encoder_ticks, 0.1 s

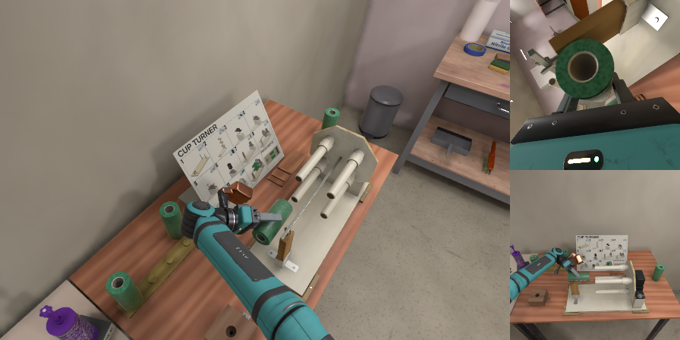R joints 36 12 95 -61 103 41, 461 -521 158, -79 -49 -38, 45 -4 -89, 55. Base. Camera 373 -38 948, 19 -63 -76, -95 -31 2
2453,2184,3129,1349,3222,2512,55,0,0,2048

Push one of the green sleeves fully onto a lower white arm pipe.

2473,2188,3137,1333,3211,2582,54,0,0,2048
